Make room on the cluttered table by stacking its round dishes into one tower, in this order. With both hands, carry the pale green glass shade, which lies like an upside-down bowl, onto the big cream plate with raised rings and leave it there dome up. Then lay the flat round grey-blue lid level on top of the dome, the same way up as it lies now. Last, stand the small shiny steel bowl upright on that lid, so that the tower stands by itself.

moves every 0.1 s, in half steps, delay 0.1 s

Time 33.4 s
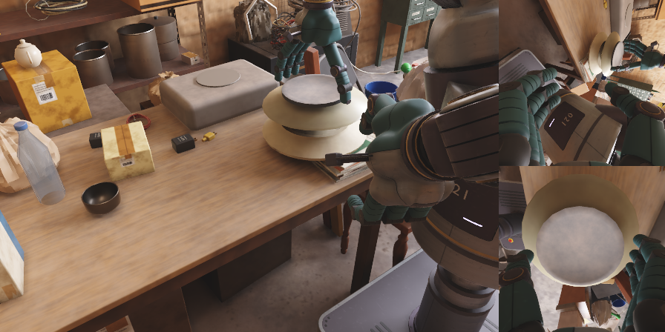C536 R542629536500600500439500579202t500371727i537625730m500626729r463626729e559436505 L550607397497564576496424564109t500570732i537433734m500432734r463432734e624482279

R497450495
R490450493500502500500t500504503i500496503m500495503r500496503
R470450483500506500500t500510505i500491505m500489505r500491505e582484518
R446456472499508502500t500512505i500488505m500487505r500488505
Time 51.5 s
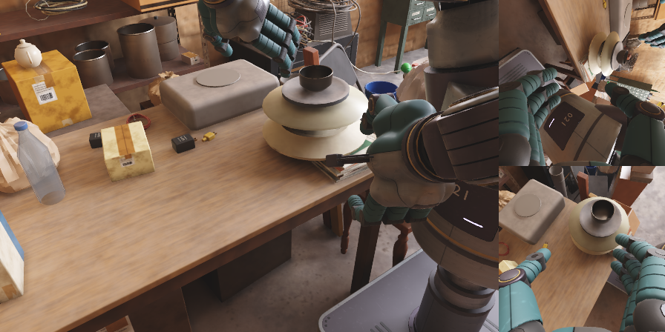C536 R498588495528576558590500456149t500410732i537587735m500587735r463588735e546512361 L550607396497564577497423564109t500570732i537433734m500432734r463432734e624482279

done
